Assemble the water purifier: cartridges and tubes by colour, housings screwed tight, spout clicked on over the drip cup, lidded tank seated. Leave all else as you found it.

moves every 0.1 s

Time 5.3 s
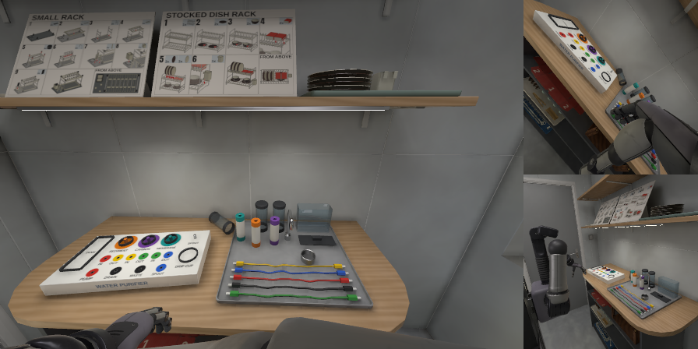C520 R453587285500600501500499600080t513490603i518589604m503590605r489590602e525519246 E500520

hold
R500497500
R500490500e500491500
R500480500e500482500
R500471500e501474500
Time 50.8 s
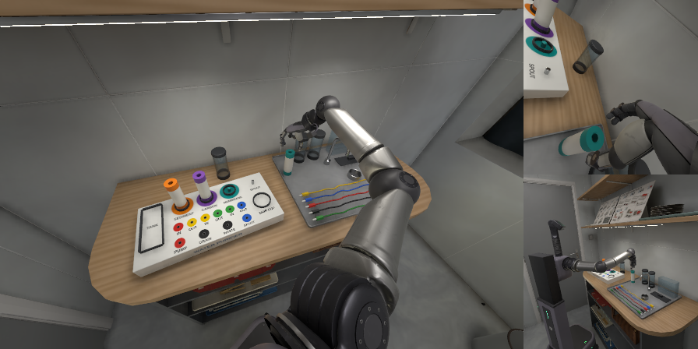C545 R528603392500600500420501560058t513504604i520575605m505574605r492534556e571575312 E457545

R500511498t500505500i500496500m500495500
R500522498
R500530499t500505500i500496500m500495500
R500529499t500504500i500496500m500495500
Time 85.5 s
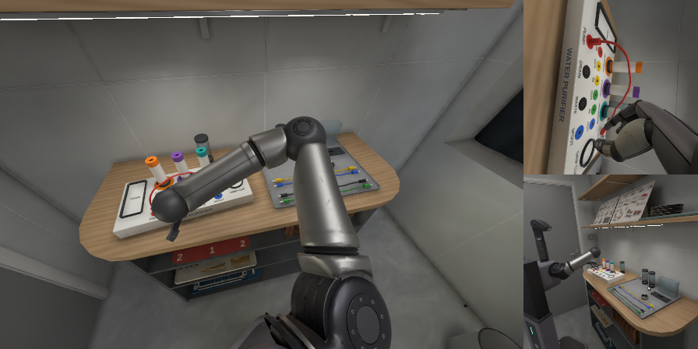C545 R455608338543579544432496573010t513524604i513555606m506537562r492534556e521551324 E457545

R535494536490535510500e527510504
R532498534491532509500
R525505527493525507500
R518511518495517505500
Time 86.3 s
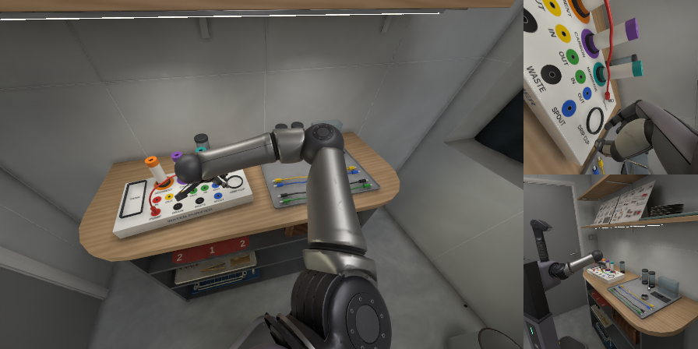C545 R468610351545589512471501596010t513524604i513555606m506537562r492534556e530555326 E457545

hold
R498499504498498504500
R496499511495495509500
R494499521491492516500
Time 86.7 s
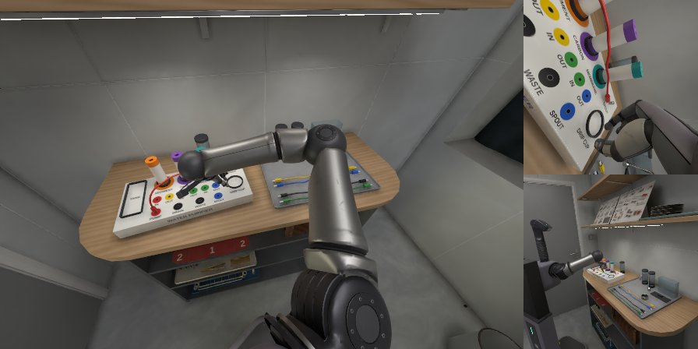C545 R467610353540591511468503595010t513524604i513555606m506537562r492534556e532556326 E457545

R492500528489488521500
R491500534487486525500
R490501538485484528500
R489500541484484530500
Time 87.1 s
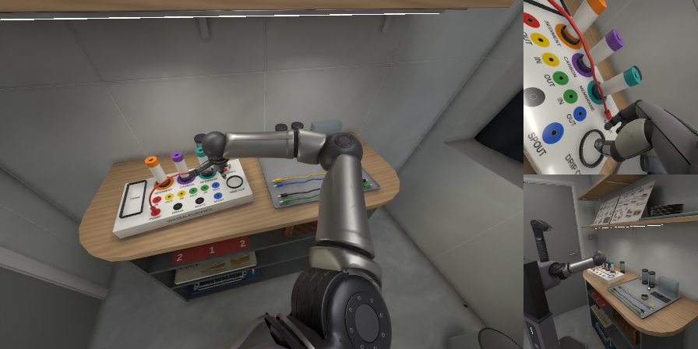C545 R463611364514599500453507588010t513524604i513555606m506537562r492534556e541560325 E457545

R489501543484484530500
R489501541486485529500
R490503537488487526500
R491506527491490520500
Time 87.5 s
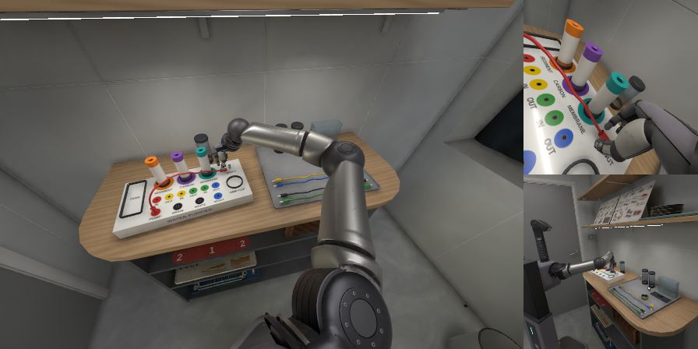C545 R459612376485597483437504578010t513524604i513555606m506537562r492534556e545566325 E457545

R492509518494493514500
R495508508497496508500
hold
hold
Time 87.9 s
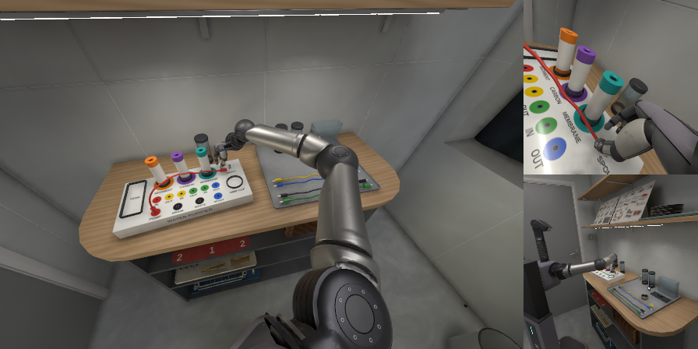C545 R457615379477595478433501574010t513524604i513555606m506537562r492534556e543569326 E457545

hold
hold
R498508499500501500500e499506501
R497516498501503499500
R496521497
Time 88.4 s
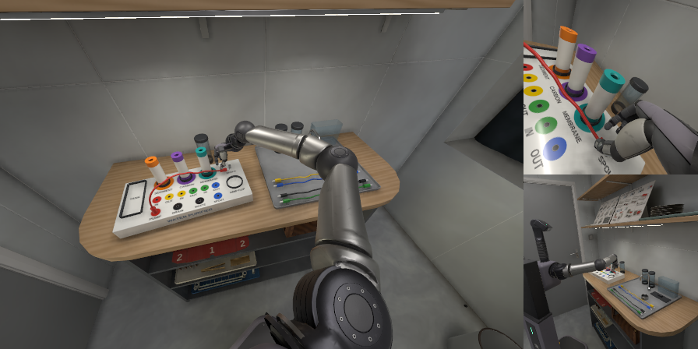C545 R457617379477595478434501575010t513524604i513555606m506537562r492534556e543570327 E457545

R495519496
R496513496
hold
hold
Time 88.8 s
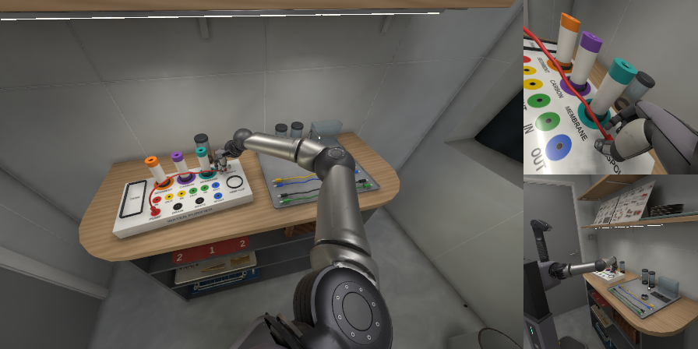C545 R456622378477595479435501576010t513524604i513555606m506537562r492534556e542571327 E457545

R500500498t500503500i500495500
Rt500504500i500494500
Rt500504500i501494500
Rt500504500i501494500
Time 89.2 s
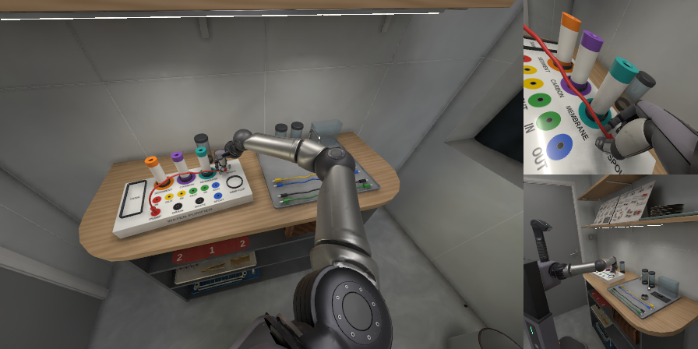C545 R456622378477595479435501576004t513527604i513550606m506537562r492534556e542571327 E457545

Rt500504500i501494500
Rt500504500i501494499
Rt500504500i501493498
Rt500505500i501493498
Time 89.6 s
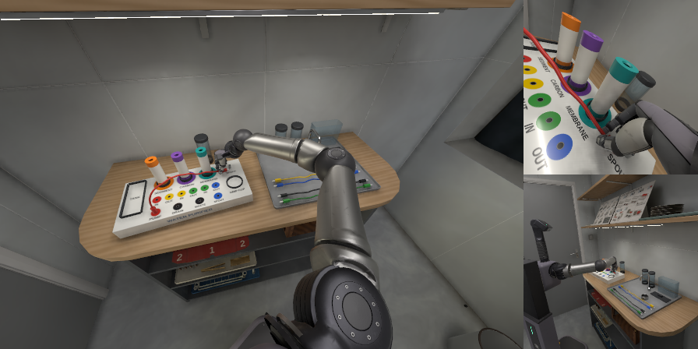C545 R456622378477595479435501576000t513530605i514545606m506537562r492534556e542571327 E457545

Rt500505500
Rt500503500i500497499
Rt501519492i503480491m500500499r500500499
Rt504534481i507464478m500500497r500500497
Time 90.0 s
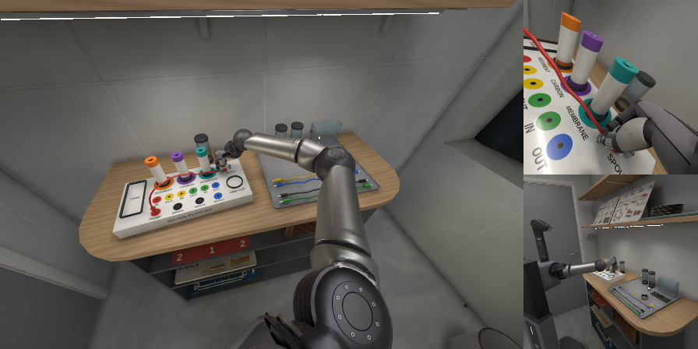C545 R456622378477595479435501576000t513532605i514545606m506537562r492534555e543571327 E457545

Rt507543469i511456464
Ri510460466m500500497
Rm500500497r500500498
Ri510460466r500500498
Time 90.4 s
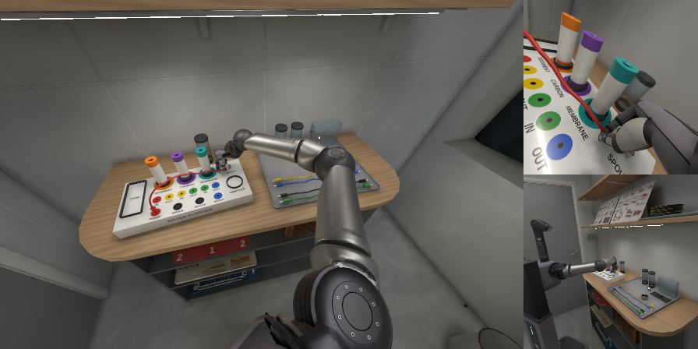C545 R456622378477595479435501576000t513534604i514542605m506537558r492534552e543571327 E457545

Rt507540471m500500497r500500498
Rr500500498
Rm500500498r500500498
Rt506536475i509462471
Rt503519490i504480488m500500503r500500502
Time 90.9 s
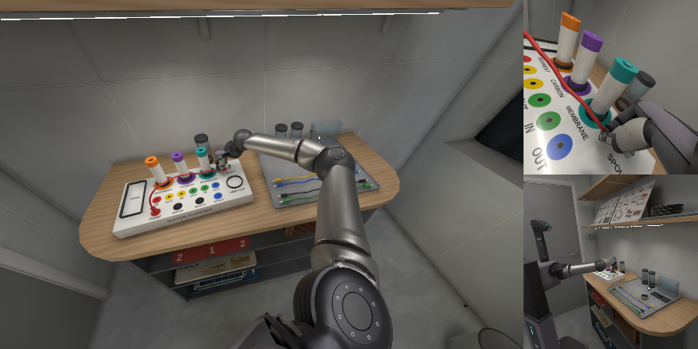C545 R456622378477595479435501576000t513535604i514543605m506537555r492534549e542571327 E457545

Rt501495499i500505499m500499506r500500505
Rt500487501i498515500m500499506r500500506
Rt500484502i498518501m500500505
Rt500488501i499513501m500500502
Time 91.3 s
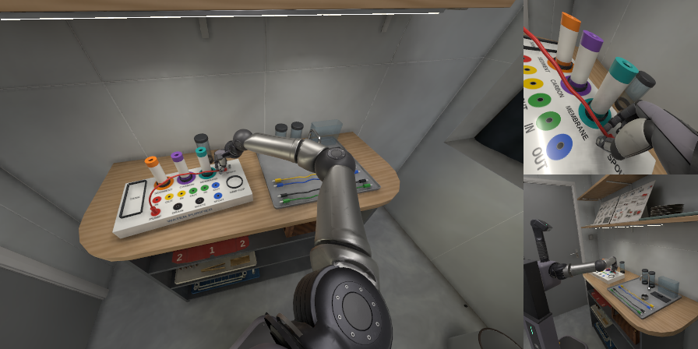C545 R456622378477595479435501576008t513525604i513554605m506536561r492534555e543571327 E457545

Rt500496500i500504500
hold
R500498499i500499500
hold
